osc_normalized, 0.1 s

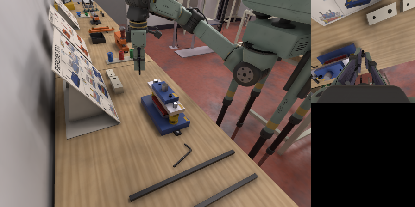R 661 -193 158, 1 -1 -100, -34 -94 1, 9. Base. Camera 870 406 477, -33 -69 -64, -91 41 3

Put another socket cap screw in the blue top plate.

[-0.041, 0.102, 0.030, -0.008, -0.008, 0.202, 1.00, 0.000, 0.000, 0.000]
